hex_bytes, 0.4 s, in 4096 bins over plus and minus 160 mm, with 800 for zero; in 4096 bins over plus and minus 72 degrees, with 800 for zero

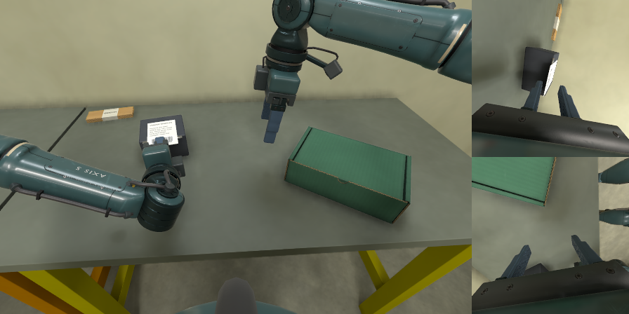R 68 267 400, -12 99 -4, -3 -4 -100, 81. L -176 346 415, -27 20 94, -5 -98 20, 32. Base. Head 0 42. Camera 435, 0 67 74, 100 0 0

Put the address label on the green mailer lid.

8008008008008008004438047F397B7DB7FB801DF5800800800800800
